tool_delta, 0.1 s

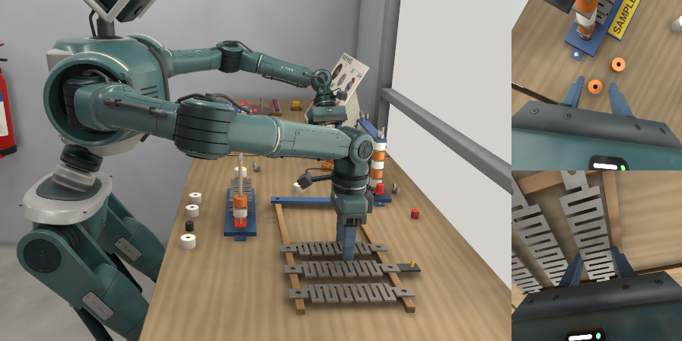R 182 471 880, 0 100 0, -4 0 100, 51. L 235 436 1446, 14 86 -48, -96 0 -28, 46. Base. Camera 490, 0 34 94, 100 -1 0

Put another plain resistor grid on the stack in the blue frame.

R500500500500500500488 L500500500 B500500500
